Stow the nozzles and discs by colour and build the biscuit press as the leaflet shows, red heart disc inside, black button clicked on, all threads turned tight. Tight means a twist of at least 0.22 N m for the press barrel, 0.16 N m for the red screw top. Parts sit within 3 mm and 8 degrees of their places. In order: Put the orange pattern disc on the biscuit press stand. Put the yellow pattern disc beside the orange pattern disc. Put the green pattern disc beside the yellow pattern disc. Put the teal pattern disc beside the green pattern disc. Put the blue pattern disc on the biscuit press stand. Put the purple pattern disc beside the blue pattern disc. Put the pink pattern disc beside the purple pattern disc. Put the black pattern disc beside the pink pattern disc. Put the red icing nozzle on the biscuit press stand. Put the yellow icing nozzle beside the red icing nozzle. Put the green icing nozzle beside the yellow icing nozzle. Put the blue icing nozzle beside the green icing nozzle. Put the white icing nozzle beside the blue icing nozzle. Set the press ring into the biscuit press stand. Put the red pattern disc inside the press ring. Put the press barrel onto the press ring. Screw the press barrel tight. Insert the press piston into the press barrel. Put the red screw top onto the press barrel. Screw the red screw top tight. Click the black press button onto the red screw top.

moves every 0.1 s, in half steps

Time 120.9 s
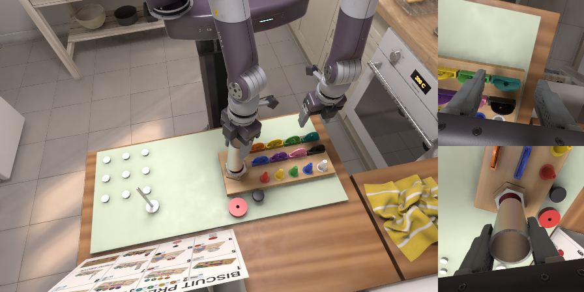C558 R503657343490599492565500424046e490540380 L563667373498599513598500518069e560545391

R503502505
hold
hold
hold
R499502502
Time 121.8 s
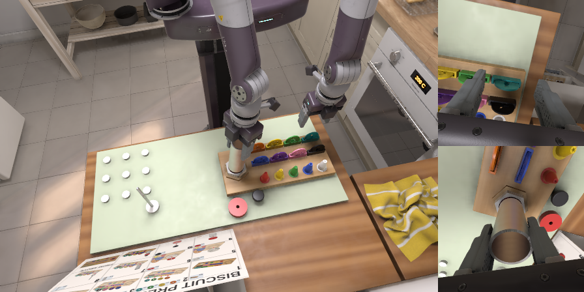C558 R503660343489599491565500424046e491542379 L562667373498599513598500518069e560545391

R497506503
R500506503
R500504503
R497502500503500497500
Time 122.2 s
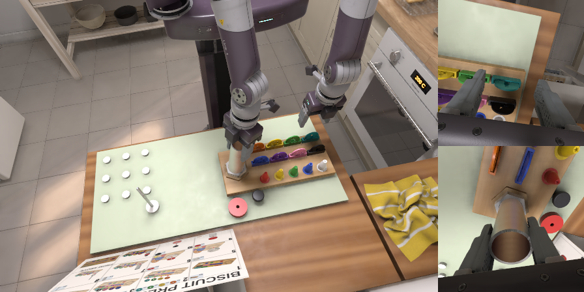C558 R503661343489599491565500424046e491544379 L562667373498599513598500518069e560545391

R494502498507500492500
R493500496508500491500
R491500498508500491500
R491500498506500490500
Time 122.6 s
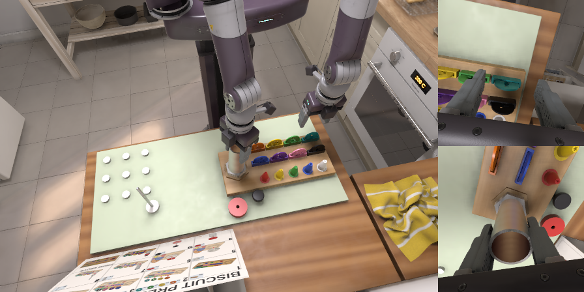C558 R502662342495600496565500424046e489544376 L562667373498599513598500518069e560545391

R494502498505500491500
R496504499504500495500
R499506502
R500506503
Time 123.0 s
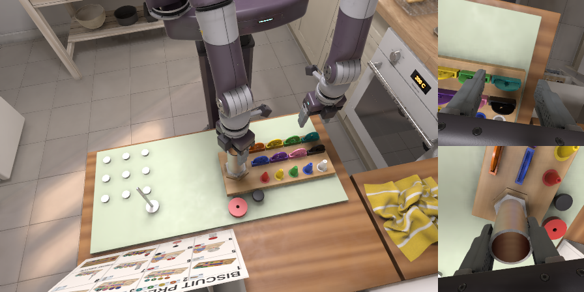C558 R501663342500600500565500424046e487545374 L562667373498599513598500518069e560545391

R499504502
R499504502
hold
hold
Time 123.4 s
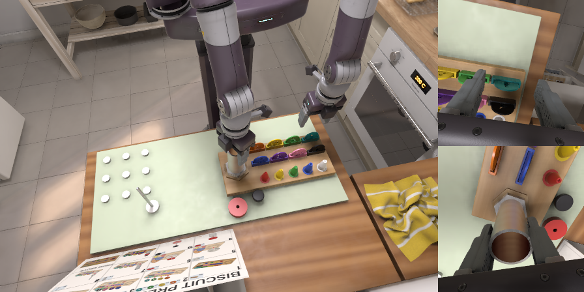C558 R501663342499600500565500424046e487546374 L562667373498599513598500518069e560545391

R499504502498544499500
R497502503498586499500
R497502503498602499500
R497502503498604499500
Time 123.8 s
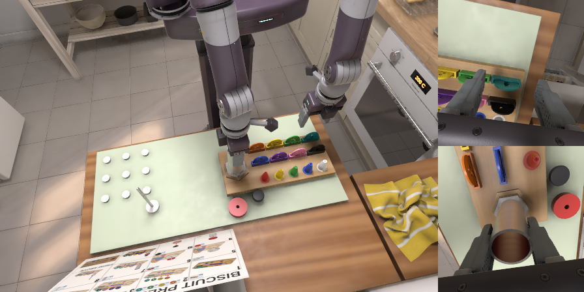C558 R501663342499600500510500401046e487546374 L563667373498599513598500518069e560545391

R499502504500604500500
R499502504500604500500
R499502504500604500500
R499504504500596500511
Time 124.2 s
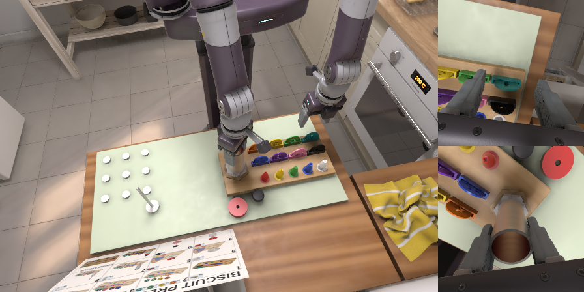C558 R501663342499600501438500422049e487546374 L562667373498599513598500518069e560545391

R499504504500560500500
R499500502498522499500
hold
R499498504500492500500
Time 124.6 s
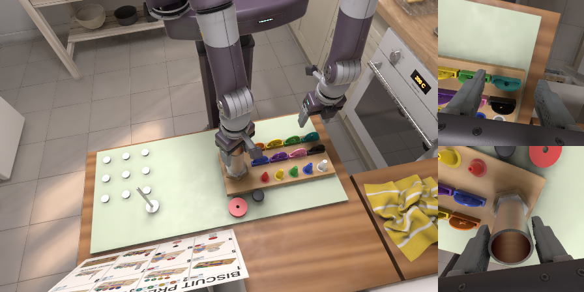C558 R501664342499600501425500434057e487546374 L562667373498599513598500518069e560545391

R500498503500454500500
R499498502499414502500
R499498502499394502500
R499498502500392500500
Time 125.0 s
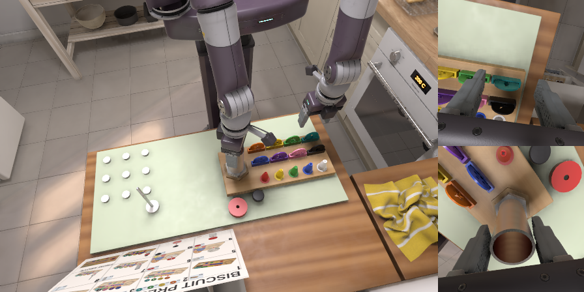C558 R501664342499600500470499405057e487546374 L562667373498599513598500518069e560545391

R499498502500392500500
R499500502500392500500
R500500503500392500500
R500498500500392500500
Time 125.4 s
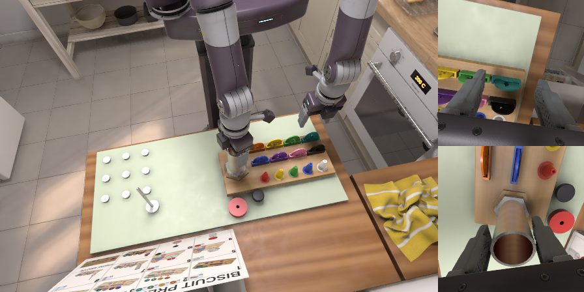C558 R501664342499600499558500418057e487546374 L562667373498599513598500518069e560545391

R500498500499392502500
R499498502499390502500
R500498503500392500500
R500498503500392500500
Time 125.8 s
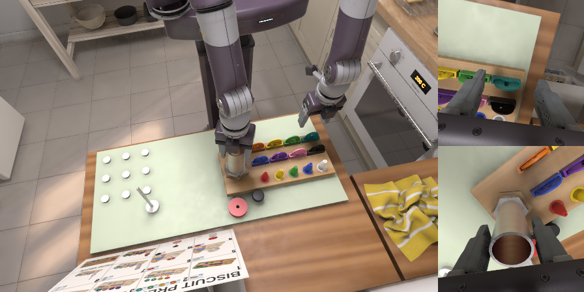C558 R501664342500600499599500487057e487546374 L562667373498599513598500518069e560545391

R499498502500392500500
R499498502500392500500
R499498502499392502500
R500498503499392502500
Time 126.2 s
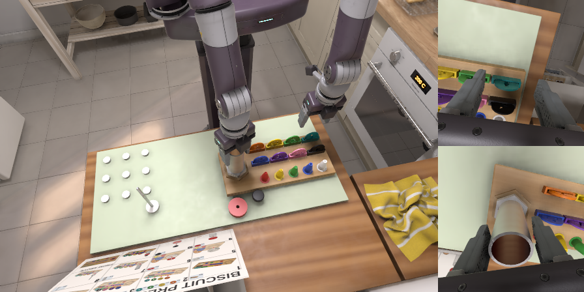C558 R501664342501600499577500564057e486546374 L562667373498599513598500518069e560545391

R500498503499392502500
R499500502500392500500
R499498502500392500500
R499498502499390502500
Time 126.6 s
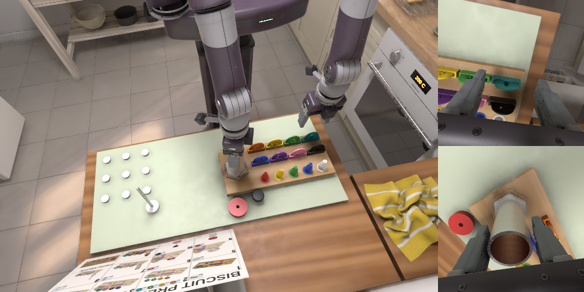C558 R501664342501600500506500600057e486546374 L562667373498599513598500518069e560545391

R499498502499390502500
R500498503500392500500
R500498503500392500500
R497500503499392502500
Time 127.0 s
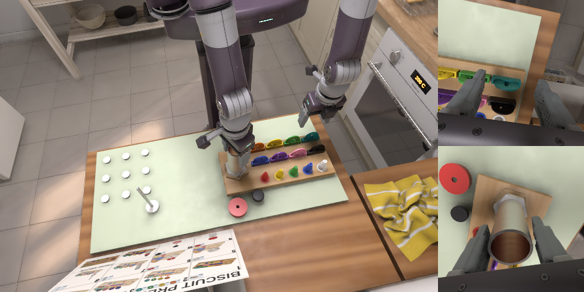C558 R501664342500600501430499572057e486546374 L562667373498599513598500518069e560545391

R497500503499392502500
R499498502500392500500
R500498500500392500500
R499498502500400500500
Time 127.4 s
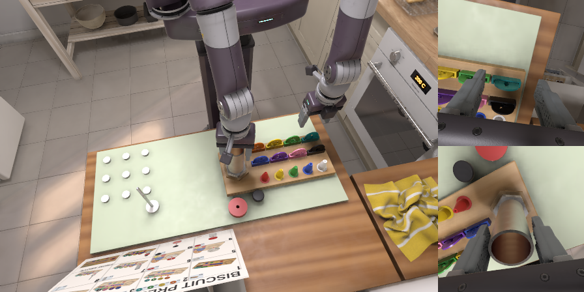C558 R501664342499600501400499499057e487547374 L562667373498599513598500518069e560545391

R500498503500438500500
R500498503498478499500
R499498502
R499498502500502500484
